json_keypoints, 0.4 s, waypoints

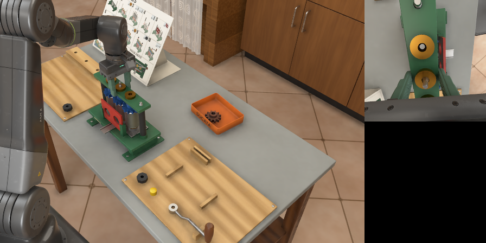R 563 207 185, 0 0 -100, -99 12 0, 48. Base. Camera -76 -621 994, 55 48 -68, 66 -75 1
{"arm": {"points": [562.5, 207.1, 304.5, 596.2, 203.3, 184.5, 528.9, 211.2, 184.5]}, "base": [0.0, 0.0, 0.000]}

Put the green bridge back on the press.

{"arm": {"points": [562.0, 206.7, 300.8, 591.2, 203.4, 180.9, 533.9, 210.2, 180.6]}, "base": [-0.4, -0.2, 0.000]}
